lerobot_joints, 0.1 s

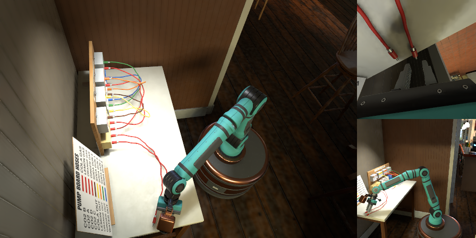R joints -28 14 98 29 43 -51, 751 445 59, 26 50 -83, -89 46 1, 27. Camera 908 649 1229, -28 -52 -81, -94 31 12
{"j1.pos": -27.8, "j2.pos": 13.8, "j3.pos": 97.8, "j4.pos": 28.6, "j5.pos": 42.7, "j6.pos": -51.3, "grip.pos": 25}

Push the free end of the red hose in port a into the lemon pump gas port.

{"j1.pos": -26.6, "j2.pos": 13.2, "j3.pos": 103.4, "j4.pos": 45.7, "j5.pos": 34.5, "j6.pos": -67.9, "grip.pos": 25}
